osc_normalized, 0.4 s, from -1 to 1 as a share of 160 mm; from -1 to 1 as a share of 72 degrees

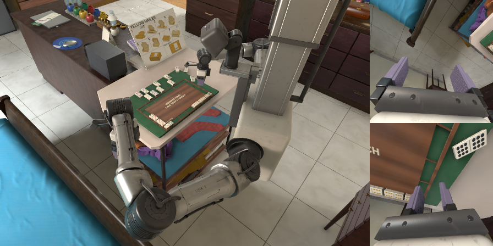R 365 -493 65, 0 0 -100, 13 -99 0, 36. L 438 281 303, 0 0 -100, 0 -100 0, 94. Base. Camera 90 761 1010, 20 -67 -72, -95 -31 3

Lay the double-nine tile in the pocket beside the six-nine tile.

[0.251, -0.238, -0.009, -0.002, 0.000, -0.531, 0.24, 0.000, 0.000, 0.000, 0.000, 0.000, 0.000, -1.00, 0.000, 0.000, 0.000]
